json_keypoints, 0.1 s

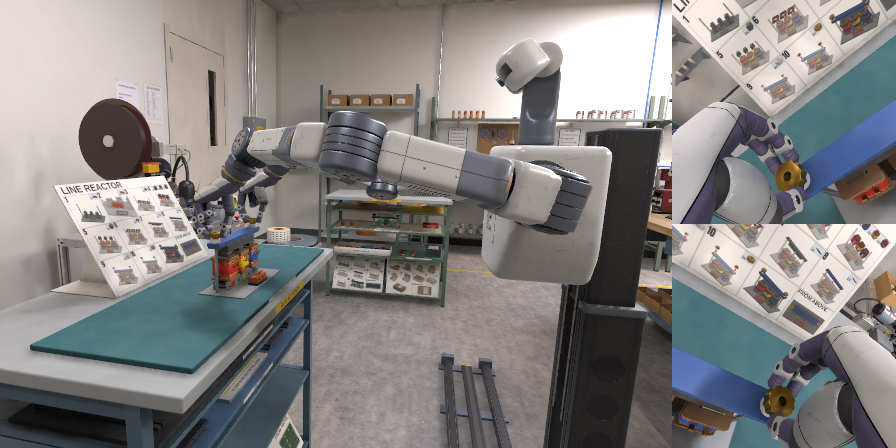R 746 -118 1026, 0 0 -100, 99 -15 0, 19, tips 11 31 123, 25 64 125, 4 66 125, -10 42 57, -22 42 51. L 749 92 1026, 0 1 -100, -100 4 0, 20, tips 17 -30 124, 24 -65 125, 5 -64 124, -10 -42 56, -22 -41 51. Base. Camera 277 977 1223, 20 -96 -18, -98 -21 2
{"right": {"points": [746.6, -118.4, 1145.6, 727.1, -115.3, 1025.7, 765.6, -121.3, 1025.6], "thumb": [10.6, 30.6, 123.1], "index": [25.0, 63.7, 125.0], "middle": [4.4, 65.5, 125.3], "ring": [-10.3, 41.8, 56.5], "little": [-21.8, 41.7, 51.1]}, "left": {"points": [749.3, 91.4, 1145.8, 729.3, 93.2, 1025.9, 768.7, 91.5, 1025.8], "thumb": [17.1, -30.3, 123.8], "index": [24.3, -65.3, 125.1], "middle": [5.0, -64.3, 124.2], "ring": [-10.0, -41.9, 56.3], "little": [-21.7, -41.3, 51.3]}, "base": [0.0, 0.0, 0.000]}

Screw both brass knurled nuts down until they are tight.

{"right": {"points": [747.1, -119.5, 1145.6, 734.7, -117.1, 1025.7, 758.2, -122.5, 1025.6], "thumb": [23.6, 64.5, 107.1], "index": [21.1, 46.2, 118.2], "middle": [5.3, 46.4, 116.3], "ring": [-10.4, 42.7, 56.0], "little": [-21.2, 41.0, 51.4]}, "left": {"points": [749.2, 91.4, 1146.3, 736.7, 93.7, 1026.3, 761.2, 91.0, 1026.3], "thumb": [17.4, -64.5, 107.8], "index": [20.6, -45.6, 117.9], "middle": [5.0, -48.4, 117.2], "ring": [-10.1, -42.2, 56.0], "little": [-21.2, -41.1, 51.9]}, "base": [0.0, -0.1, 0.000]}
